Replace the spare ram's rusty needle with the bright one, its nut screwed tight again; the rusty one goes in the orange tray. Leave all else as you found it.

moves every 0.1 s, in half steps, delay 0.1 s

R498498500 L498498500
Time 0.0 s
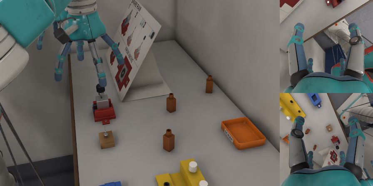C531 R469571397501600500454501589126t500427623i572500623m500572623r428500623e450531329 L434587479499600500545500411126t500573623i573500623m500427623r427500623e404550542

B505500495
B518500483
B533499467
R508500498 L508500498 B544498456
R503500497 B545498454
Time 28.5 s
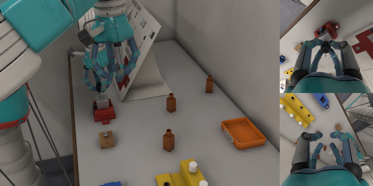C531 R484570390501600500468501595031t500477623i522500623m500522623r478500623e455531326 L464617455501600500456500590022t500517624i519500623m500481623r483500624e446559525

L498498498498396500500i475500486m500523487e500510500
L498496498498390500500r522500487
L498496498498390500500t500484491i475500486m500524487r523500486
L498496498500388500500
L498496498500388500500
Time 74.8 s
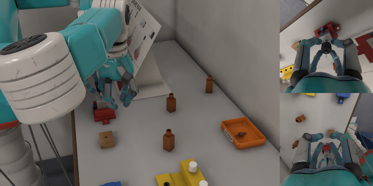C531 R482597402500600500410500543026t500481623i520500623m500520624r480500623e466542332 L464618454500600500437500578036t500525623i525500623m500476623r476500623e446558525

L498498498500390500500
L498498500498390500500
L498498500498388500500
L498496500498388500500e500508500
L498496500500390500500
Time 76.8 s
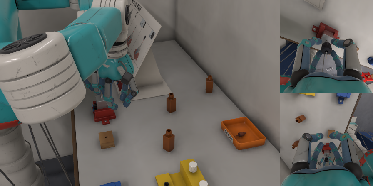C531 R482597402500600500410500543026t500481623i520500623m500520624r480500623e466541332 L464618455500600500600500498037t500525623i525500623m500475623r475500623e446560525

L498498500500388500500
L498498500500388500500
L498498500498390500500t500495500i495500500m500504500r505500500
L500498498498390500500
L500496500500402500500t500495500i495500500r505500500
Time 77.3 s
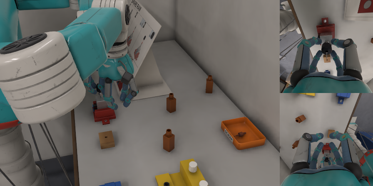C531 R482597402500600500410500543026t500481623i520500623m500520624r480500623e466541332 L464618455500600500544500590034t500523623i523500623m500476623r477500623e446560525

L498496500500444500500t500495500i494500500m500504500r506500500
Lt500495500i494500500m500504500r506500500
Lt500495500i494500500m500504500r506500500
Lt500500499i499500499m500504500r501500499
L498498498500514500500t500497499i495500498m500503499r506500498
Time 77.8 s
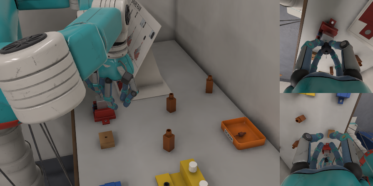C531 R482597402500600500410500543026t500481623i520500623m500520624r480500623e466541332 L464618455500600500511500599024t500518624i518500624m500480623r481500624e446560525

L498500498500554500500t500488494i482500490m500515492r518500490
L498498500502592500500t500480489i472500483m500525485r529500482
L498498500502608500500t500477486i468500478m500529481r533500477
L498498498500610500500i469500479
L498496498500610500500r532500478
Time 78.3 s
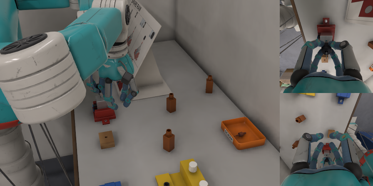C531 R483597402500600500410500543026t500481623i520500623m500520624r480500623e466541332 L464618455500600500563499578020t500516623i516500623m500483622r483500623e446560525

L498496498500610500500
L498496498502612500500
L498496498502610498500
L496496499500610500500
L496496499500610500500
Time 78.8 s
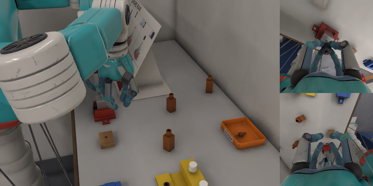C531 R483597402500600500410500543026t500481623i520500623m500520624r480500623e466541332 L464618455500600500599500486020t500516623i516500623m500483622r483500623e446559525

L496498499502612500500
L496496501502612500500
L496496501500612500500
L496498501500612500500
L496496501502610500500
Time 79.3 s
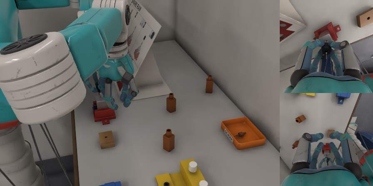C531 R483597402500600500410500543026t500481623i520500623m500520624r480500623e466541332 L464618454500600500530500405020t500516623i516500623m500483622r483500623e446559525

L496496501502610500500
L496498501502612500500
L496498501500610500500
L498496500502610500500
L498496500502610500500
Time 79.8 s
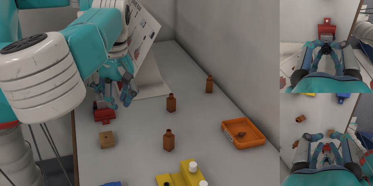C531 R483597402500600500410500543026t500481623i520500623m500520624r480500623e466541332 L464618454500600500442500419020t500516623i516500623m500483622r483500623e446558525

L498498500500610500500
L498498500500612500500
L498496500502610500500
L498498500502612500500
L498498500500612500500
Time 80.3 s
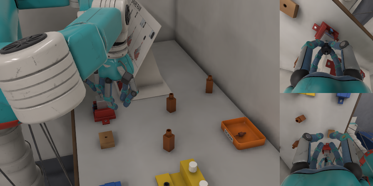C531 R482597402500600500410500543026t500481623i520500623m500520624r480500623e466541332 L464618454500600500400500508020t500516623i516500623m500483622r483500623e446558524

L498498500500612500500
L498498500500610500500
L498498500502596500500t500486492i479501488m500519489r522501488
L498498500500556498500t500496498i494500498m500505498r506500498
L498498500500520498500t500501500i501500500m500499500r499500500
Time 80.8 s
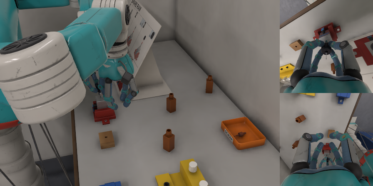C531 R482597402500600500410500543026t500481623i520500623m500520624r480500623e466541332 L464618455500600500457500590020t500516623i516500623m500483622r483500623e446558525

Lt500502500i502500500m500498500r498500500
Lt500503500i503500500m500497500r497500500
Lt500505500i506500500m500495500r495500500
Lt500506500i507500499m500493500r494500499
L500496498500496500500m500496500
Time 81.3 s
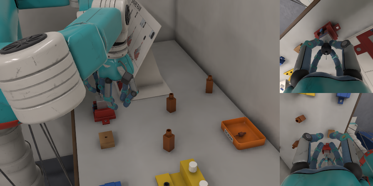C531 R482597402500600500410500543026t500481623i520500623m500520624r480500623e466541332 L464618455501600500460500592030t500521623i521500623m500478623r478500624e446558525

L500496498500462500500i503500500
L500496500500420500500r499500500
L498498500498396500500
L498498498498390500500
L498498500498388500500
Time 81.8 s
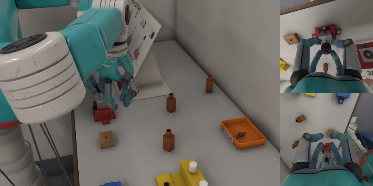C531 R482597402500600500410500543026t500481623i520500623m500520624r480500623e466541332 L464618455501600500421500562036t500525623i525500623m500475623r474500623e446558525

L500496500500390500500e500508500
L500496500500390500500
L498498498498388500500
L498496498498390500500
L498496500500390500500
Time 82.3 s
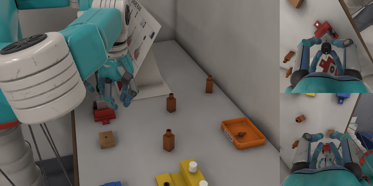C531 R482597402500600500410500543026t500481623i520500623m500520624r480500623e466542332 L464618454500600500407500464036t500525623i525500623m500475623r475500623e446559525

L500498500500390500500
L500498500500390500500
L498498500498390500500
L498496498498390498500
L498496498500390500500
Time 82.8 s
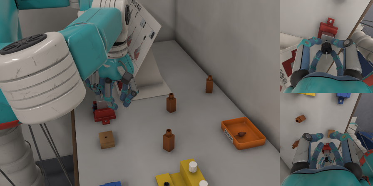C531 R482597402500600500410500543026t500481623i520500623m500520624r480500623e466542332 L464618455500600500492500400036t500525623i525500623m500475623r475500623e446559525

L500496500500388500500
L500498500500390500500
L498498500500390500500
L498498498498390500500
L498498498498390500500e500508500
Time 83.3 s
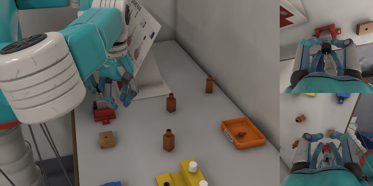C531 R482597402500600500410500543026t500481623i520500623m500520624r480500623e466542332 L464618455500600500575500434036t500525623i525500623m500475623r475500623e446559524

L500496500500388500500
L500496500500388500500
L498498498500390500500
L498498500500390500500
L498498500500390500500
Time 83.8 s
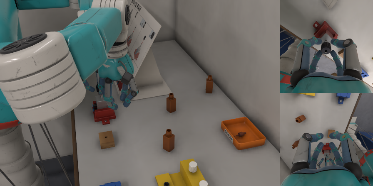C531 R482597402500600500410500543026t500481623i520500623m500520624r480500623e466541332 L464618454500600500592500540036t500525623i525500623m500475623r475500623e446559524

L500498500498390500500t500498500i497500500m500501500r502500500
L498498498498388500500t500496500i495500500m500504500r505500500e500510500
L498496498500394500500t500496500i495500500
L498496498500428500500t500496500i495500500m500504500r505500500
L500496500500468500500t500496500i495500500m500504500r505500500
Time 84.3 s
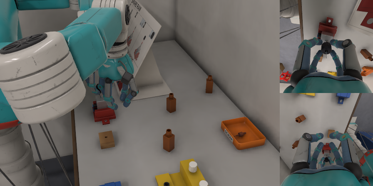C531 R482597402500600500410500543026t500481623i520500623m500520624r480500623e466541332 L464618454500600500517500598030t500521623i521500623m500478623r478500623e446560524

Lt500496500i495500500m500504500r505500500
Lt500501500i499500500m500504501r505500500
L498498498500504500500t500501500m500504500r503500500
L498498498500538500500m500505500r500500499
L498498500500580500500t500492497i487500495m500509496r511500495
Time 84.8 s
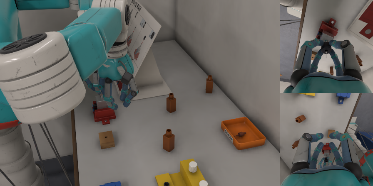C531 R482597402500600500410500543026t500481623i520500623m500520624r480500623e466541332 L464618454500600500511500599025t500520623i520500624m500482624r482500624e446560525

L498498500502604500500t500484493i477500488m500519489r521500488
L498498500502610498500t500483491i475500485m500522486r524500486
L500498500500612498500i475500486m500522486r524500486
L500498500500610500500t500484491i475500485r524500486
L500498500502610500500t500483491i474500484m500524485r525500485
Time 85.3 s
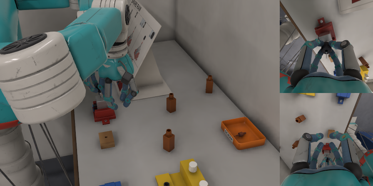C531 R482597402500600500410500543026t500481623i520500623m500520624r480500623e466541332 L464618454500600500585500553020t500517622i517500623m500484623r484500623e446560525

L500496500502612500500t500482490i472500483m500525484r527500483
L500496500500610500500t500480488i470500480m500528481r529500480
L500498500500610500500t500479488i469500479m500529480r530500480
L500498500500612498500
L500496500500610498500
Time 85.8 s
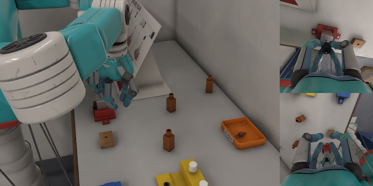C531 R482596402500600500410500543026t500481623i520500623m500520624r480500623e466541332 L464618454500600500584500446020t500517622i517500623m500484622r484500623e446559525

L500496500502610500500
L502498498502610500500
L500498498500612500500
L500496498500610500500
L500496498500610500500
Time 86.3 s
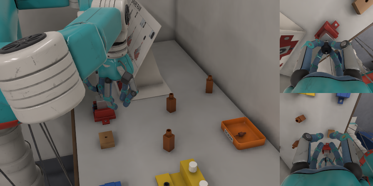C531 R482596402500600500410500543026t500481623i520500623m500520624r480500623e466541332 L464618455500600500508500400020t500517622i517500623m500484622r484500623e446559525

L500498498500612498500
L500498498500612498500
L500496498502612500500
L500496498502610500500
L500498498500610500500
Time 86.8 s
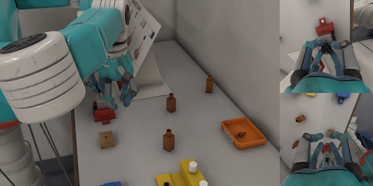C531 R482597402500600500410500543026t500481623i520500623m500520624r480500623e466541332 L464618455500600500418501442020t500517622i517500623m500484622r484500623e446558525

L500498498500610500500
L500498498500612500500
L500498498502612500500i469499479m499528480r530499480
L500498498502612500500i469499479m499528480r530499480
L498498498500610500500i469499479m499528481r530499480
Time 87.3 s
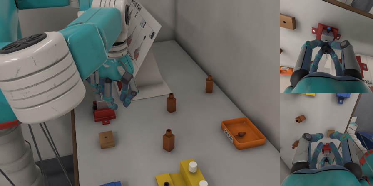C531 R482596402500600500410500543026t500481623i520500623m500520624r480500623e466541332 L464618455500600500408500540020t500517622i517500623m500484622r484500623e446558525

L498498498500608500500t500482490i473499483m499525484r526499484
L498498498500574500500t500492497i488499495m500511495r512499495
L498498498500532500500t500501500i501500500m500499500r499500500
Lt500502500i502500500m500498500r498500500
Lt500503500i503500500m500497500r497500500
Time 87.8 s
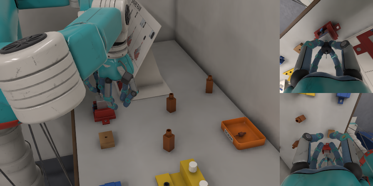C531 R482597402500600500410500543026t500481623i520500623m500520624r480500623e466541332 L464618454500600500460500592023t500519623i519500624m500482623r482500623e446558525

Lt500503500i503500500m500497500r497500500
Lt500506500i506500500m500494500r494500500
Lt500504500
L500496500500480500500
L500496500500436500500
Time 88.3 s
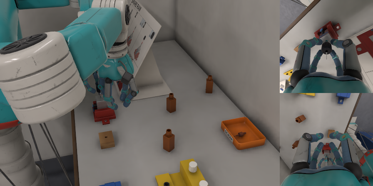C531 R482597402500600500410500543026t500481623i520500623m500520624r480500623e466541332 L464618454500600500460500592034t500524623i524500623m500477623r477500623e446558524

L498496500500404500500
L498498500500392500500
L498498500500390500500e500506500
L498498500500390500500
L498498500500390500500
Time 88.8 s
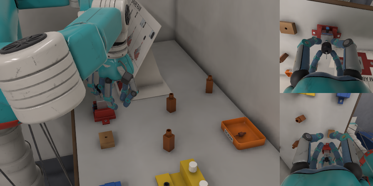C531 R482596402500600500410500543026t500481623i520500623m500520624r480500623e466541332 L464618454500600500406500534036t500525623i525500623m500475623r475500623e446558524

L500496500500392498500
L500496500498392498500
L498498500498390500500
L498498500498390500500
L498498498500390500500
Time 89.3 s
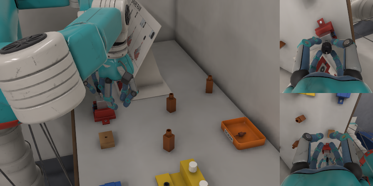C531 R482597402500600500410500543026t500481623i520500623m500520624r480500623e466541332 L464618455500600500421500438036t500525623i525500623m500475623r475500623e446558525

L498496498500390500500
L498496500500390500500
L500498500498390500500e500508502
L500498500498392500500
L498498500500392500500
